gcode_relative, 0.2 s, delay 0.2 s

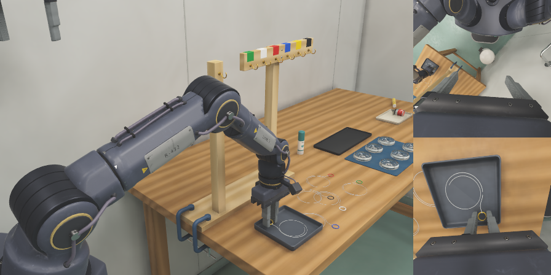R 528 -521 23, 0 -1 -100, -80 60 0, 20. L 307 -34 574, 0 0 -100, 0 100 0, 110. Camera -382 -565 671, 89 22 -39, 22 -97 -4

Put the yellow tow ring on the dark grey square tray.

T1 G91 G1 X-0.5 Y-0.4 Z-0.9 A0.0 B0.0 C0.0 S17.7
